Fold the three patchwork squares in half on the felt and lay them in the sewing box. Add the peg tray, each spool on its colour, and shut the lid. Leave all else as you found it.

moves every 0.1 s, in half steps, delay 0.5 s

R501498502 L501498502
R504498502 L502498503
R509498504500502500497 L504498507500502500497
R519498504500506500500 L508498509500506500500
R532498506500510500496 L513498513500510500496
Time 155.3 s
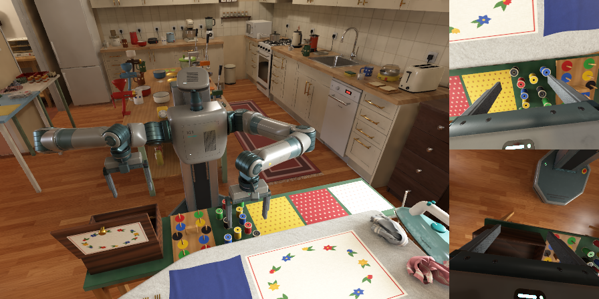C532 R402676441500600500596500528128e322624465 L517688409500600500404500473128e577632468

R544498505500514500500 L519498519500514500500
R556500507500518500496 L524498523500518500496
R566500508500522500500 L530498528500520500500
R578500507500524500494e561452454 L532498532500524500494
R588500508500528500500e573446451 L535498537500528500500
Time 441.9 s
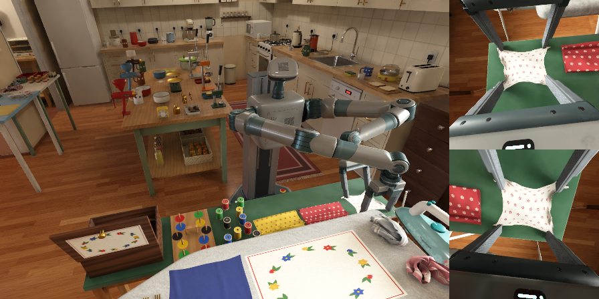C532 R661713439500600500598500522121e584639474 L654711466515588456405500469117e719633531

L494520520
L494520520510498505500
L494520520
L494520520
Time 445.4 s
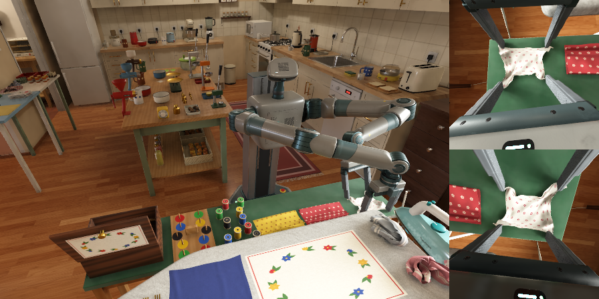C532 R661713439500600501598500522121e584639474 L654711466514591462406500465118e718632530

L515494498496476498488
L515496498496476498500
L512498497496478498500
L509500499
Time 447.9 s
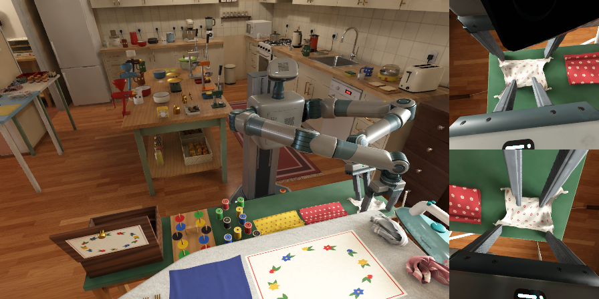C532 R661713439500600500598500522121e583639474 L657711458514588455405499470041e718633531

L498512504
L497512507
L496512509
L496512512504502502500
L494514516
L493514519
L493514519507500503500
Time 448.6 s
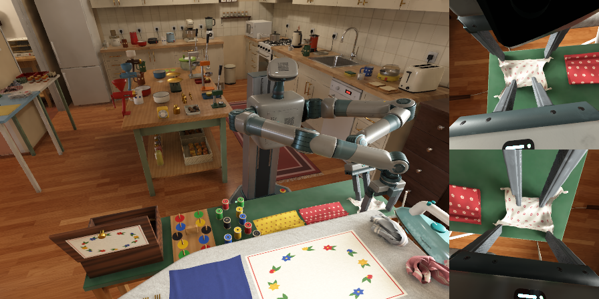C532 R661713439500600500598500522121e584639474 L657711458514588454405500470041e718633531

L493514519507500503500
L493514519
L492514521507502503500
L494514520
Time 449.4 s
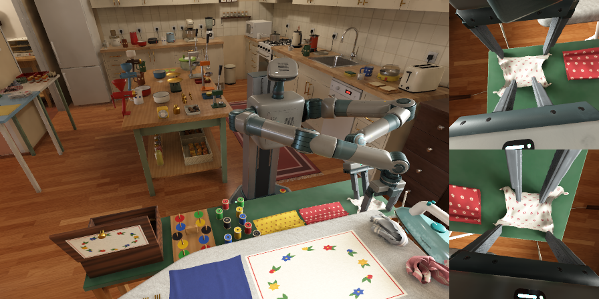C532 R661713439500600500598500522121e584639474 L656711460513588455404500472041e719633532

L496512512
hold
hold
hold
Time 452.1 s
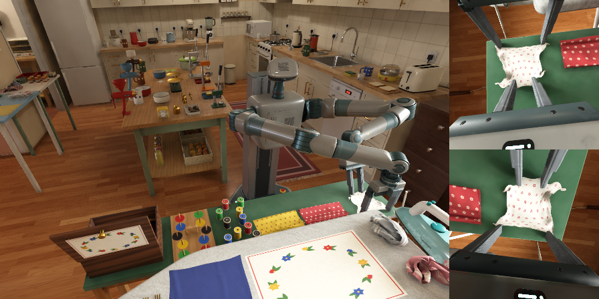C532 R661713439500600500598500522121e584639474 L654712468512590458404500472041e719632533

hold
hold
hold
L497514507
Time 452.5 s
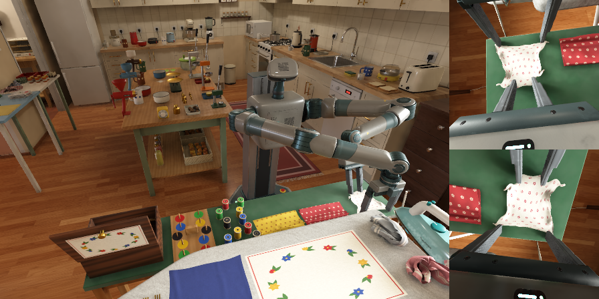C532 R661713439500600500598500522121e584639474 L653712469512590459404500473041e720632533

L499512503
L500512500
L499512498e498504497
L501512497e499502498
R497510499
R497508499
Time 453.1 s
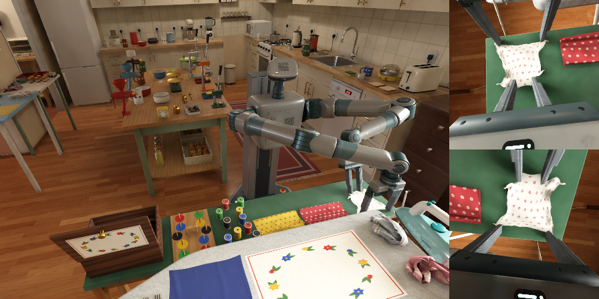C532 R661713439500600500598500522121e584639474 L653712470511590459404500473041e720632533

R498504501
R497500502
R497496502
R497490502 L499512498
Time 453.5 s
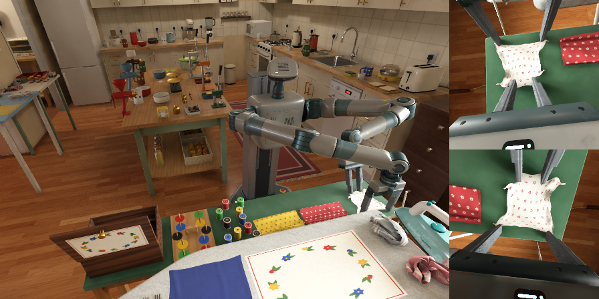C532 R661713439500600500598500522121e584639474 L653712470511591460404500473041e719632533

R498484501
R498480501
R498480501500500500482
R497484502
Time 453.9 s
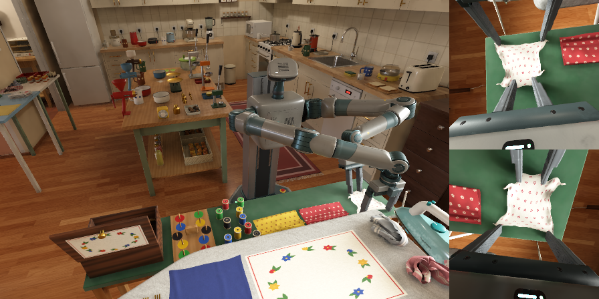C532 R661713439500600500598500522121e583639474 L653712470511591461404500472041e719631533

R498490504500498500481
R496494505
R496496505500496500500
hold
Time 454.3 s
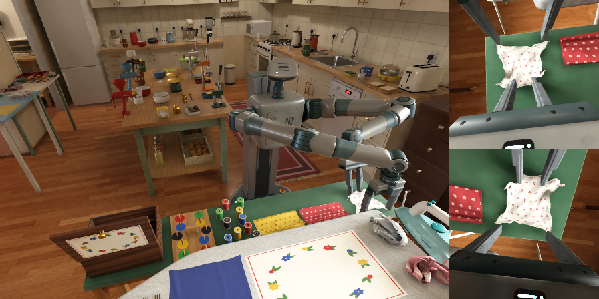C532 R661711439500600500597500522121e582637473 L653712470511591461404500472041e719631533

hold
hold
hold
hold
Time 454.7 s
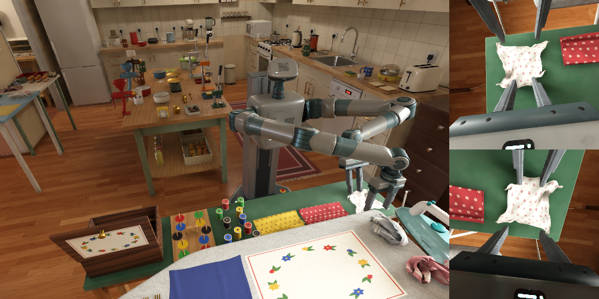C532 R661709440500600500597500523085e582636474 L653712470511591461404500472041e719631533

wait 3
R495504503500502500500
R496508505500504500500
R494512506500506500500
R495516508
R496520505
R498522504500502500500
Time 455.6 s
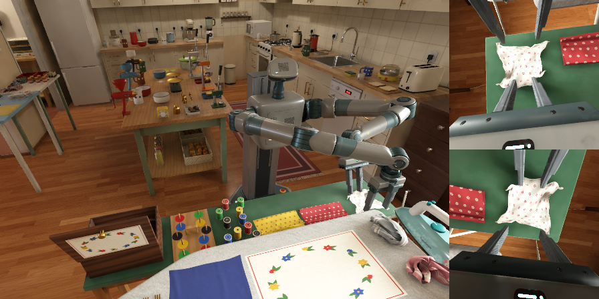C532 R661709440500600500597500524085e582636473 L653712470511591461404500472041e719631533

R498520501
R498518501
hold
hold
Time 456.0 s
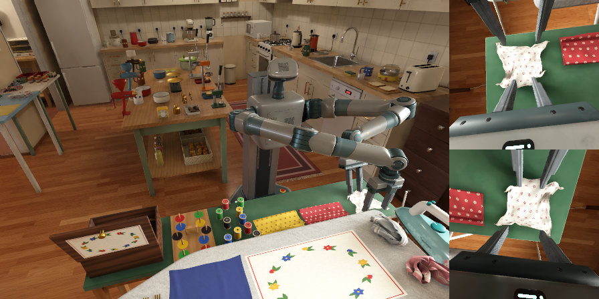C532 R660711441500600500598500522085e581636473 L653712470511591461404500472041e719631533

hold
hold
hold
L498512501
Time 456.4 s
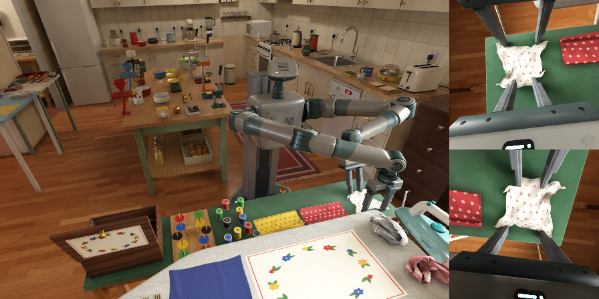C532 R660713441500600499598500521085e581637472 L653712470511591461404500472041e719631533

L498512501501500502500
L498512504
L497512507
L496512509504500502500
L494514513
L494514516
L493514519
L493514519507500503500
L493514519
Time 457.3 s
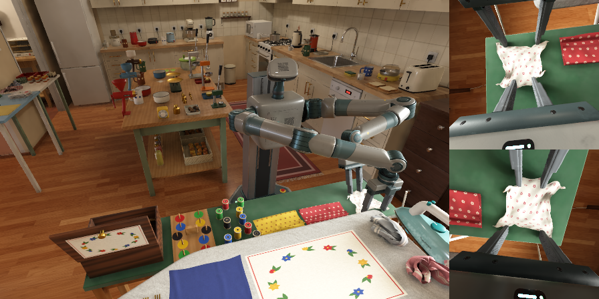C532 R660713441500600500598500521085e581637472 L653712470511591460404500472041e719631533

L493514519
L494514520507500503500
L492514521
L492514521508500505500
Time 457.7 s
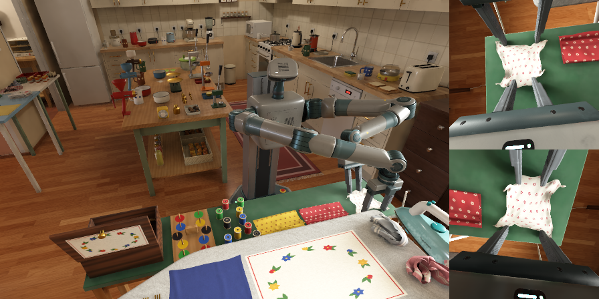C532 R660713441500600500598500521085e581637472 L652712471511591460404500473041e719631533

L492514521
L492514521509498504500
L493514519
L493514519
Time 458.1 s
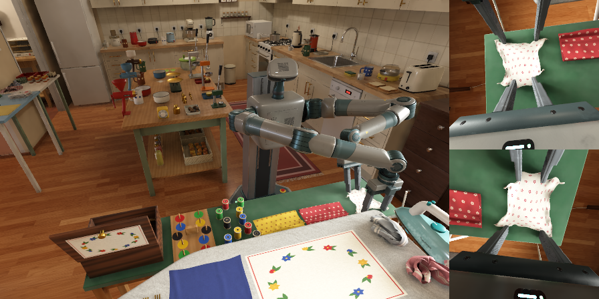C532 R660713441500600500598500521085e581637472 L652712473511592461404500473041e719631533

L494514516
L493514519507500503500
hold
L494512516
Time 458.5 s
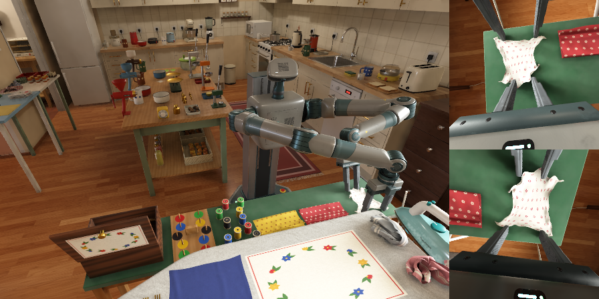C532 R660713441500600500598500521085e581637472 L651712475510592463404500473041e720631534

L494512513505498504500
hold
L496512509505498504500
L496512509
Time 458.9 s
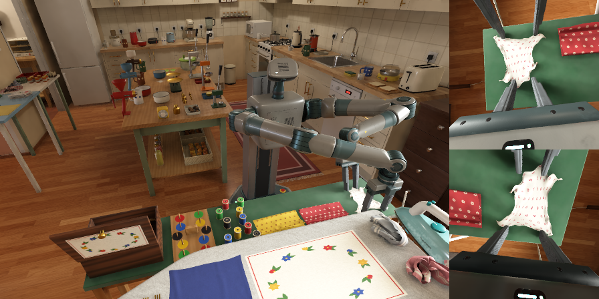C532 R660713441500600500598500521085e581637472 L651712476510593464404500473041e719631533

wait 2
L497512507
L498512504
L499512498
L501512494
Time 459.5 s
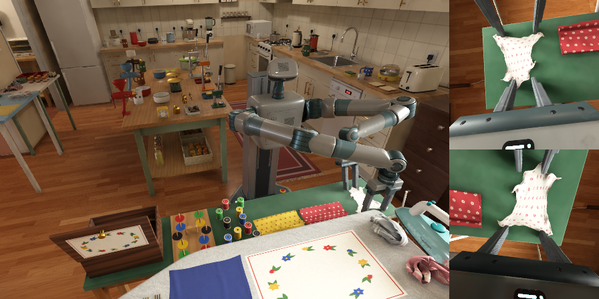C532 R660713441500600500598500521085e581637472 L650712477510593465404500473041e719631533

L502510489
R498514501 L504510483
L504508483
L502506485
L501502490
L500496493
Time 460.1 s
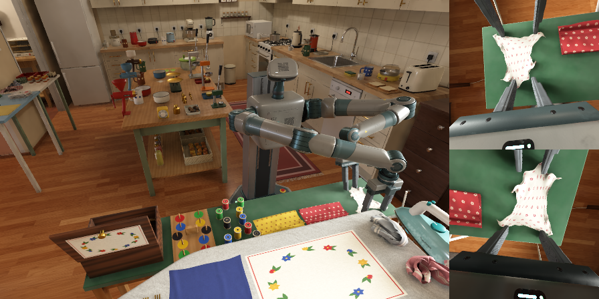C532 R660713441500600500598500521085e581637472 L651712477510594466404500473041e719631533

L500488496e502490506
L499480498
L497474499
R498514501499500498500 L497476499500500500511
